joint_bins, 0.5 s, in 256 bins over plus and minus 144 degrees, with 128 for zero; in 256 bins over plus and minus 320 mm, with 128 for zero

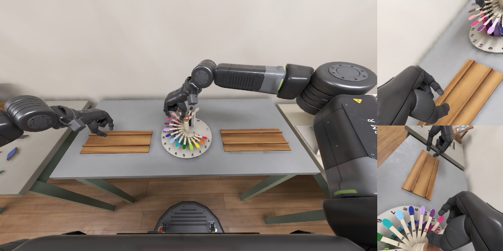R joints 99 22 -98 91 104 -48 -12, 462 55 998, 0 0 -100, 21 98 -1, 22, tips 21 23 124, 15 77 126, 6 44 74, -10 40 66, -21 39 59. L joints 101 88 -103 124 76 -52 21, 399 337 974, 0 0 -100, -94 34 0, 9, tips 15 -30 124, 15 -64 126, 7 -43 74, -10 -40 66, -21 -39 59. Torso joints 305. Base. Head 0 49. Camera 83 2 1391, 64 0 -77, 0 -100 0

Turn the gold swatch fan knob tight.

127 130 129 128 129 127 126 72 128 124 129 128 128 128 128 128 128 128 128 128 128 128 128 128 128 128 128 128 128 128 24 128 128 128 128 128 128 128 128 128 128 128 128 128 128 128 128 128 128 128 128 128
